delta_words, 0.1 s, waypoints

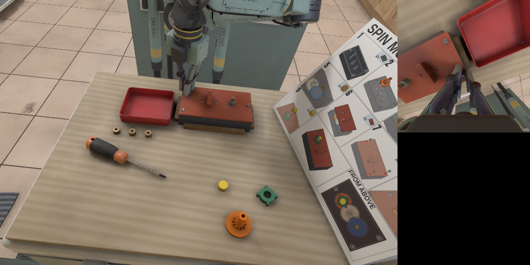R -4 437 515, 0 100 1, -87 -1 49, 8. Base. Camera 516, 5 78 63, 100 -7 0

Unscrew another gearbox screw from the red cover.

R up 1 near 1 tipaway 0 close 8 B500499500
